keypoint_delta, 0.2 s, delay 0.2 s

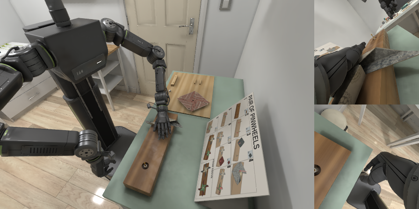R -228 598 283, 32 80 51, -42 61 -68, 8, tips 12 25 104, 13 53 106, 5 37 62, -8 34 55, -18 33 50. L -22 655 487, -3 89 -46, -5 46 89, 25, tips 47 -87 62, 23 -120 81, 4 -129 86, -15 -122 82, -33 -104 71. Base. Camera 1438, -4 67 74, 100 6 0

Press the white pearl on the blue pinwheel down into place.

R502501499498502497501497503t500500500i500501500m500500500r500500500l500500500 L502506502494500500495494492t500500500i500500500m500500500r500501501l500500500 B500500500
